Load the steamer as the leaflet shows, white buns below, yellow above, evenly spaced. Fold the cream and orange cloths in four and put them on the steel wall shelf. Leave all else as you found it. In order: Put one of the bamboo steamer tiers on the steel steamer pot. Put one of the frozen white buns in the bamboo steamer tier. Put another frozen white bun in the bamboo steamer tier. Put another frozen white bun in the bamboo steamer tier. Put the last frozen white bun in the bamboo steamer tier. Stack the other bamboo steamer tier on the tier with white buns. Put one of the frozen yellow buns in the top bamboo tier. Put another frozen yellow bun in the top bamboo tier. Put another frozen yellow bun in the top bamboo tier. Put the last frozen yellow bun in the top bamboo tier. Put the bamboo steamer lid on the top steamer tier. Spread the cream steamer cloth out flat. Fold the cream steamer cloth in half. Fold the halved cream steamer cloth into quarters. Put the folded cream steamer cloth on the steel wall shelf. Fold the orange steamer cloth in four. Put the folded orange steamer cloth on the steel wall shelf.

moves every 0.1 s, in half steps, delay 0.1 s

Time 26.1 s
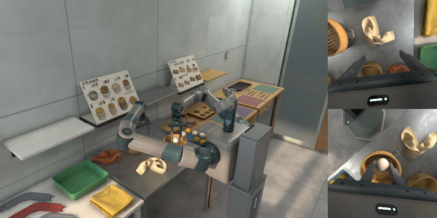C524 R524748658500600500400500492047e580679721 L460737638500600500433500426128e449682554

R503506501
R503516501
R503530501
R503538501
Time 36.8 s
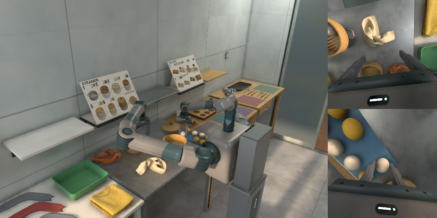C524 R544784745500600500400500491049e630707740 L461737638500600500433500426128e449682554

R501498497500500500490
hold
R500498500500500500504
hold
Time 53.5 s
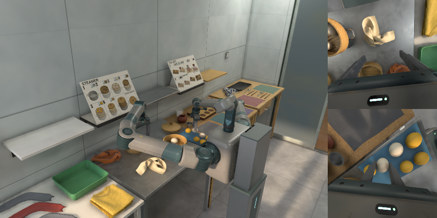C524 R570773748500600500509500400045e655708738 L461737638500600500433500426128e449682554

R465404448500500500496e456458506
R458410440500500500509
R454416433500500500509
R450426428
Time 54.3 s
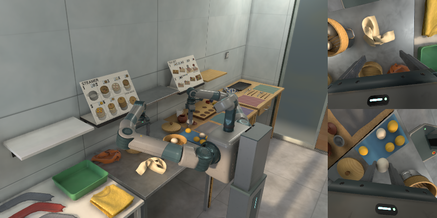C524 R555745728500600501509501400045e637695739 L461737638500600500433500426128e449682554

R434494405
R434496403
R434498405
R434498405
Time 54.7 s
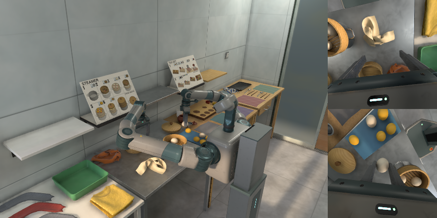C524 R543743711500600501509501400045e621692738 L461737638500600500433500426128e449682554

R434498405e402486476
R434498405e401484471
R434498405e401486466
R434498405e403492464
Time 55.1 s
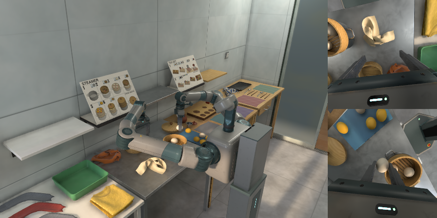C524 R531743695500600501509501400045e604689734 L461737638500600500433500426128e449682554

R434498405e403488457
R435500407
R439504414
R449510426
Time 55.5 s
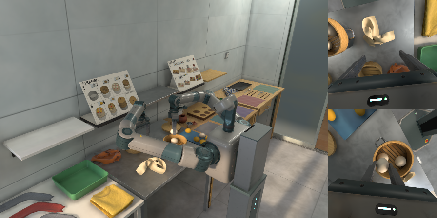C524 R517743677501600501509501400045e583686725 L460737638500600500433500426128e449682554

R465520450
R483528472
R494522489
R501512496
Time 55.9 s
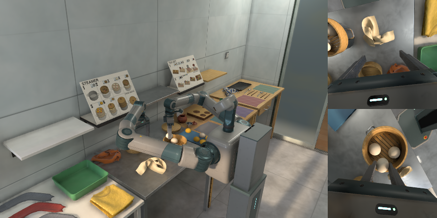C524 R511747668500600501509501400045e576688722 L460737638500600500433500426128e449682554

hold
hold
hold
R504506501
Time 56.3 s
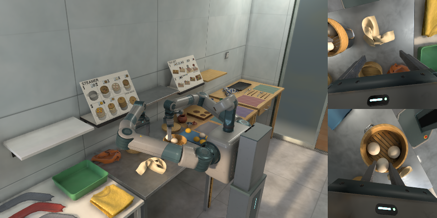C524 R511748668500600500509500400045e576689722 L460737638500600500433500426128e449682554

R504518501
R504530501
R503538501
R503544501
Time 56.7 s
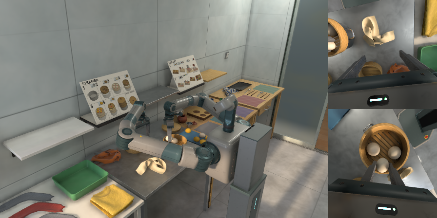C524 R511752668500600500509500400045e576692722 L460737638500600500433500426128e449682554

R502546499
R502542499
R503536501
R504528501
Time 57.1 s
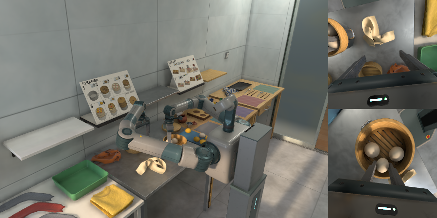C524 R511760668500600500509500400045e576696723 L460737638500600500433500426128e449682554

R504520499
R504512499
hold
R502500499
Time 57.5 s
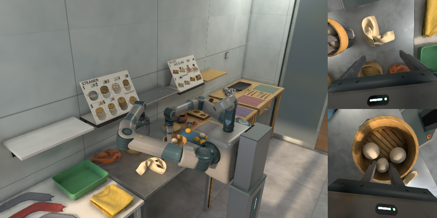C524 R511763668500600500509500400045e576698723 L460737638500600500433500426128e449682554

hold
hold
R502500499500500500515
hold
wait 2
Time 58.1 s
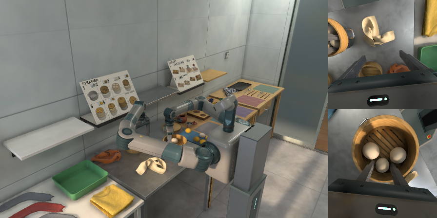C524 R511764668500600500509500400060e576699723 L460737638500600500433500426128e449682554

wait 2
R502486499
R502472499
R502454499
R504442499e503462497
R502436499
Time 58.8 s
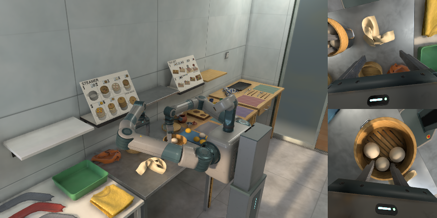C524 R511760668500600500509500400060e576697723 L460737638500600500433500426128e449682554

R502436499
R502448499
R503462501
R504478501
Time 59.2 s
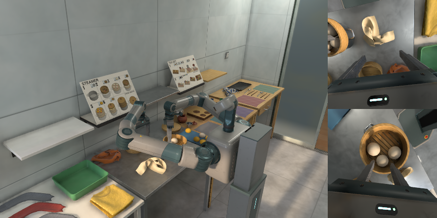C524 R511749668500600500509500400060e576689722 L460737638500600500433500426128e449682554

hold
R502496499
R502498499
hold
R505496503498500501510
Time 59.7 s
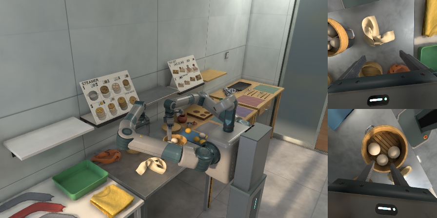C524 R511747668500600500509500400060e577688722 L460737638500600500433500426128e449682554

R517490514
R535482531
R559478553500500500500
R577480570
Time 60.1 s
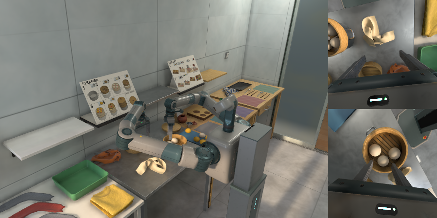C524 R513745671500600500509500400070e579688723 L460737638500600500433500426128e449682554

R589488581
R590494585
R590498585e612510542
R589498583
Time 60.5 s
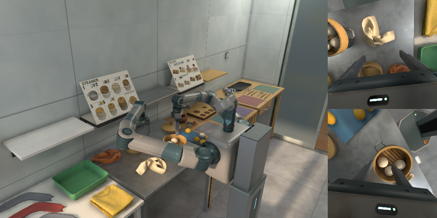C524 R527743684499600500509500400070e596689732 L461737638500600500433500426128e449682554

R591498582
R591498582
R592498584
R590498585
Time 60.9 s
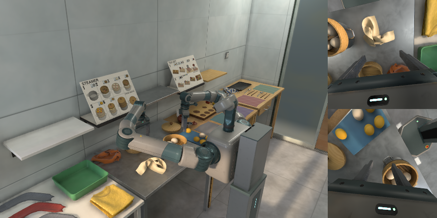C524 R543743699500600500509500400070e617691737 L461737638500600500433500426128e449682554

R589504583
R589510583e609516501
R586522580
R585532578
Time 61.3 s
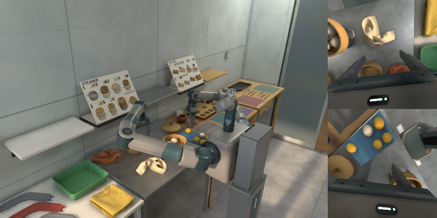C524 R558744713500600499509499400070e638695739 L461737638500600500433500426128e449682554

R582544575
R580554573
R577562570
R572566568
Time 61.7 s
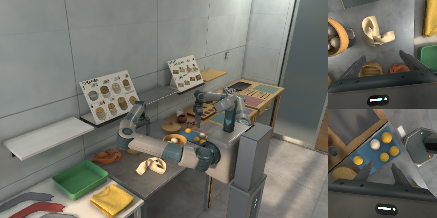C524 R573751727500600499509499400070e656700737 L461737638500600500433500426128e449682554

R562568556
R547568542
R528562523
R512552511
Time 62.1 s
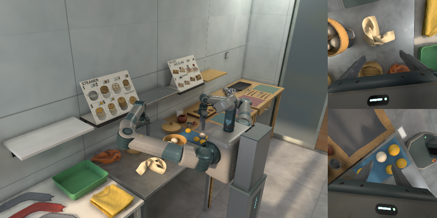C524 R584763738500600499509499400070e669706734 L461737638500600500433500426128e449682554

R503532501
hold
hold
hold
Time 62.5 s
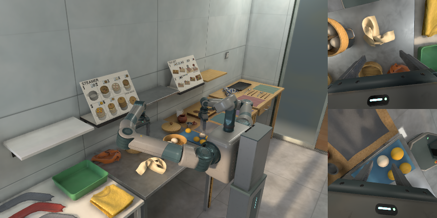C524 R586771739500600499509499400070e670708733 L461737638500600500433500426128e449682554

hold
hold
R499496496
hold
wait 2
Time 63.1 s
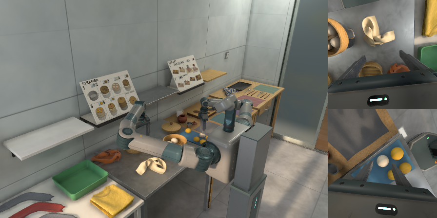C524 R586771739500600500509500400070e670708733 L461737638500600500433500426128e449682554

R499508498
R499518498
R499532498
R501542497e496508501
R501546497e496508501
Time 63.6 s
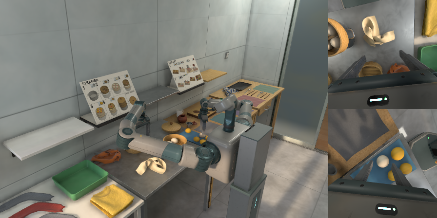C524 R585773739500600500509500400070e670709733 L461737638500600500433500426128e449682554

R501546497
R501538497
R501528497
hold
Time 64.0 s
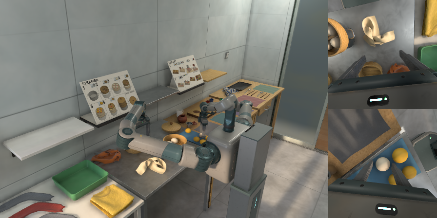C524 R586782739500600499509499400070e670711733 L461737638500600500433500426128e449682554

R499504498
hold
hold
R499498498500500500497
hold
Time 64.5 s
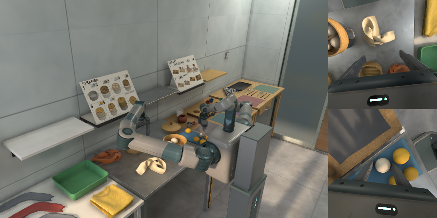C524 R586784739500600500509500400070e670711733 L461737638500600500433500426128e449682554

R499498498500500500497
hold
R501498497500500500497
hold
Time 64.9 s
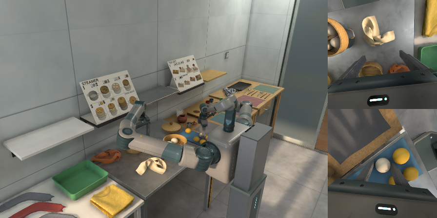C524 R585784739500600500509500400061e670711733 L461737638500600500433500426128e449682554

R501498497500500500497
hold
R501498497500500500497
hold
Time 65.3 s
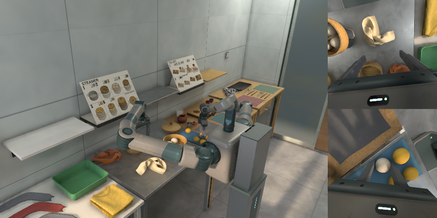C524 R585784739500600500509500400058e670711733 L461737638500600500433500426128e449682554

R501498497500500500497
hold
hold
hold
R499498498500500500497
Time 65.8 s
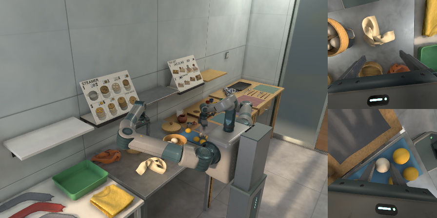C524 R586784739500600500509500400052e670711733 L461737638500600500433500426128e449682554

R499498498500500500496
R499498498500500500509
R499498498500500500497
R499498498500500500496
R501498497500500500509
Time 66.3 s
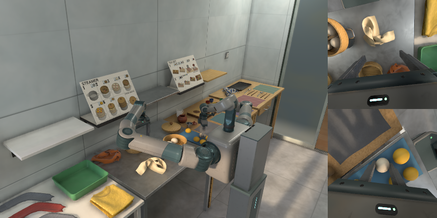C524 R585784739500600500509500400050e670711733 L461737638500600500433500426128e449682554

R501498496500500500497
hold
hold
R499498498500500500496
R499498498500500500509
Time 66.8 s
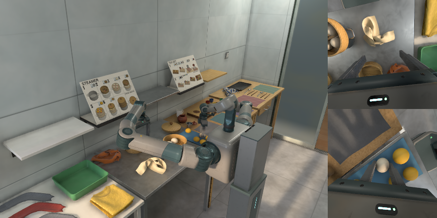C524 R585784739500600499509499400047e670711733 L461737638500600500433500426128e449682554

R499498498501500502497
R501498497503500501496
R501498497502500499509
R501498497500500500497
R499488498500500500496
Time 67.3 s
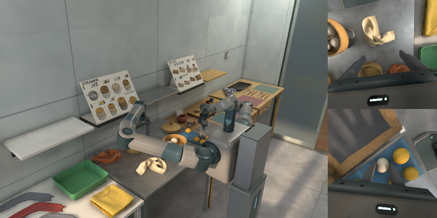C524 R585784739500600500509500400046e671711733 L461737638500600500433500426128e449682554

R499466498500500500509
R499438496500500500497
R498412494
R491398484500500500509
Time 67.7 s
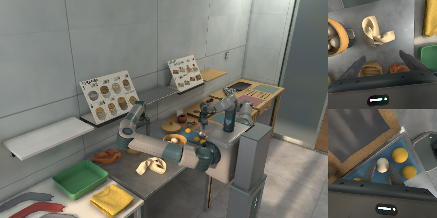C524 R585779739500600500509500400046e670710733 L461737638500600500433500426128e449682554

R483394474500500500509
R473400460e456464512
R465404450e448462514
R459412442e438462515
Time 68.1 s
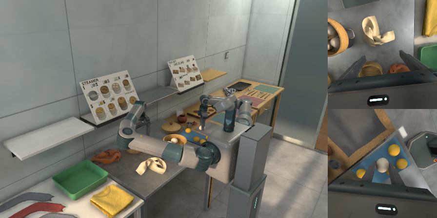C524 R583762735499600500509500400045e668705734 L461737638500600500433500426128e449682554

R454418435e431464515
R450432428e423464514
R444448421e418468513
R439464414e411470511
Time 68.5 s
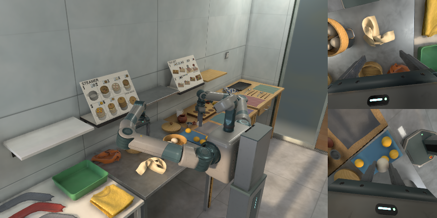C524 R575747725500600500509500400046e657698737 L461737638500600500433500426128e449682554

R436480411
R435492407
R435496407
R435498407500500500500
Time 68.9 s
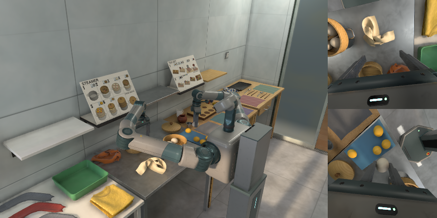C524 R564743710500600500509500400046e641694739 L461737638500600500433500426128e449682554

R435498407
R435498407
R435498407e392482484
R435498407e392480477
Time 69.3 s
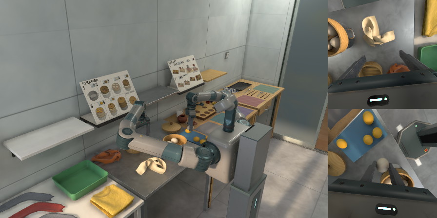C524 R552743694500600501508501400046e622691738 L461737638500600500433500426128e449682554

R436500409e392478471
R437502413
R444506421
R458516440
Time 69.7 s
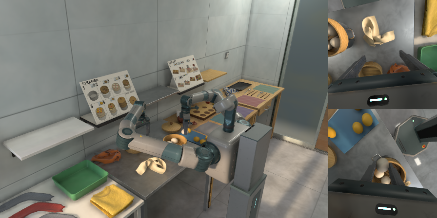C524 R539743677500600501509501400046e599686732 L460737638500600500433500426128e449682554

R475526462
R490526482
R498516494
hold
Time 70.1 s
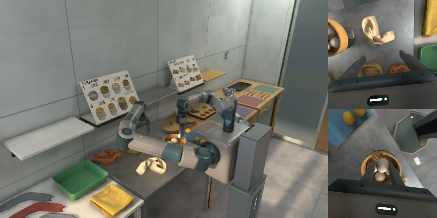C524 R534747670500600501509501400046e593687730 L460737638500600500433500426128e449682554

hold
hold
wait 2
R504500501
hold
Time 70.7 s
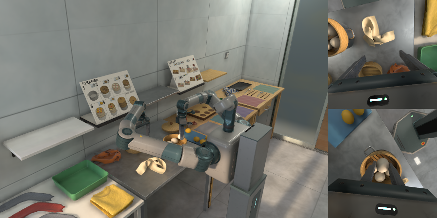C524 R534748670500600500509500400046e593688730 L460737638500600500433500426128e449682554

hold
hold
R502508499
R502518499
R502530499
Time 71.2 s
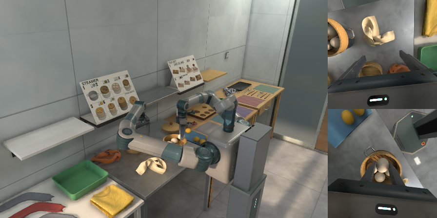C524 R534748671500600500509500400046e593688730 L460737638500600500433500426128e449682554

R502538499
R502542499
R502544499
R502540499
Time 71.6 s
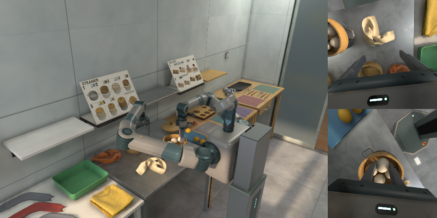C524 R534755671500600500509500400046e593693731 L460737638500600500433500426128e449682554

R502536499498500501500
R503530497
R502522499
R502512499
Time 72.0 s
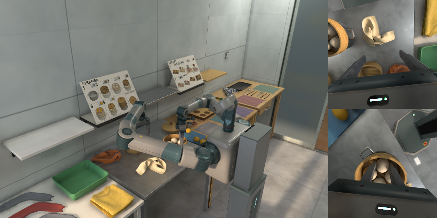C524 R534762671500600500509500400046e593697732 L460737638500600500433500426128e449682554

hold
hold
hold
R502498499500500500514
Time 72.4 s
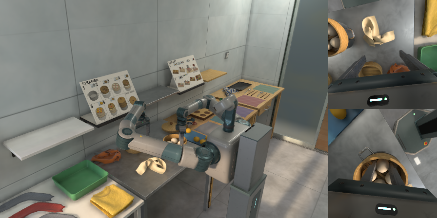C524 R534763671500600500509500400046e593699732 L460737638500600500433500426128e449682554

hold
hold
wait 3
R502488499
R502474499
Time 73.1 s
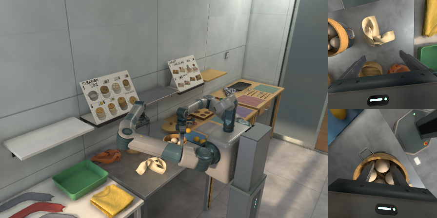C524 R534763671500600499509499400060e593699732 L460737638500600500433500426128e449682554

R501456497
R503444497
R502436499
R502436499
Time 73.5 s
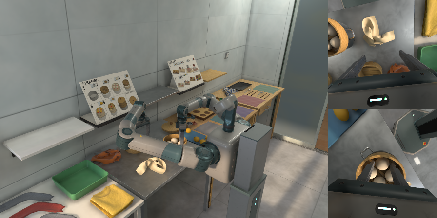C524 R534757670500600499509500400060e593695731 L460737638500600500433500426128e449682554

R502448499
R502462499
R502478499
hold
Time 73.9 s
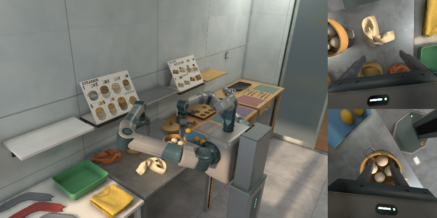C524 R534748670500600499509499400060e593689731 L460737638500600500433500426128e449682554

hold
hold
R512488513500500500510 L499506509501494502460
R524480528 L495514518501486504460
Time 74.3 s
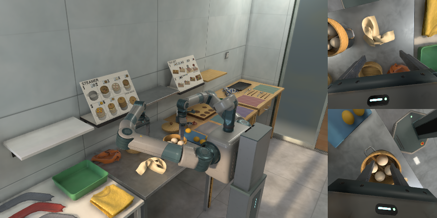C524 R534747671500600499509499400060e593689730 L460737638500600500433500426128e449682554

R540476552e563490520 L491526532502476508460
R551482570 L489534543503470510460
R561488581 L486540548504468511460
R564494585 L486542548504466511486
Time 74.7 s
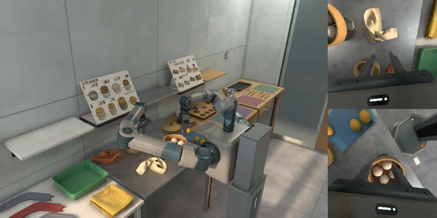C524 R541743680500600499509499400070e603687734 L458742644496600501444498417043e449683558

R564498585 L484540549504466511500
R563498585 L484540549504466511500
R563502585 L483540547506466513500
R563506585 L483540547506466513500
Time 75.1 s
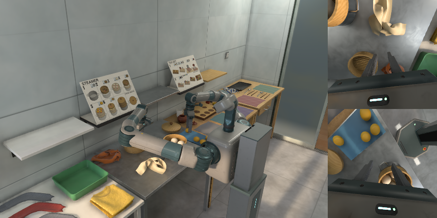C524 R552743695500600499509499400070e621690738 L455750653489599501463497407040e450685567

R561520579 L483540547506466513500
R558534576 L483540547504466511500
R552550572e575534499 L483540547504464511500
R548560565e568536497 L483540545504466511500
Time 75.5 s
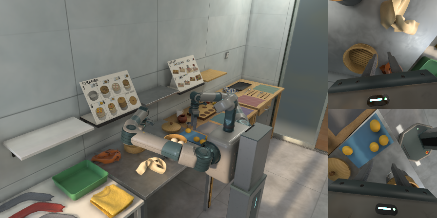C524 R562747709500600499509499400070e638696739 L452757661482598500484497401040e452688575

R543562556502500499500e560534496 L486536542506468511500
R536558547e549532495 L486532536506472511500
R529546537e541524496 L490526528505478509500
R522534529 L492518521502484506500
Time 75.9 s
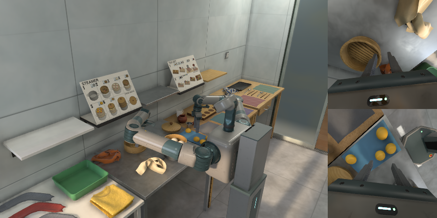C524 R569758720500600499509499400070e650702738 L450764669476597498503499400040e455691585

R514518517 L495510512501490504500
hold
hold
hold
